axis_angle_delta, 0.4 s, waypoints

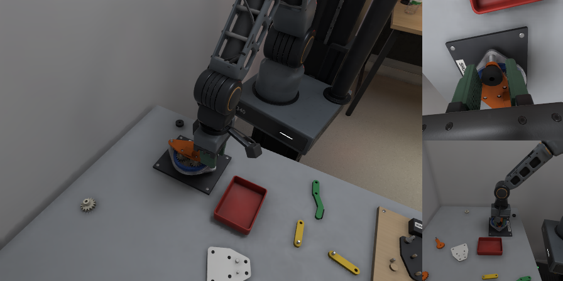R 439 43 82, 0 0 -100, 98 21 0, 34. Base. Camera 758 279 566, -54 -41 -74, -65 76 5

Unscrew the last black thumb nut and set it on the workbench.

rotation: 0.00 0.00 -1.00 52.8
base: 0.0 0.0 0.0
